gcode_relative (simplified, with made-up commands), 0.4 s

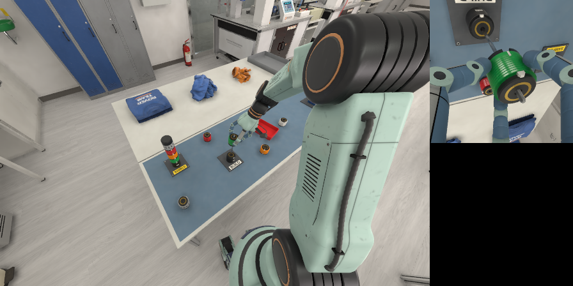R 441 -41 194, 3 38 -93, 13 92 38, 45, tips 0 -21 148, 31 17 149, -31 17 149. Base. Camera 44 188 730, 59 -18 -79, -29 -96 0

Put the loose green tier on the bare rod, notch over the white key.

G91 G1 X-0.6 Y0.0 Z-54.3 A0.0 B0.0 C0.0 S30.1
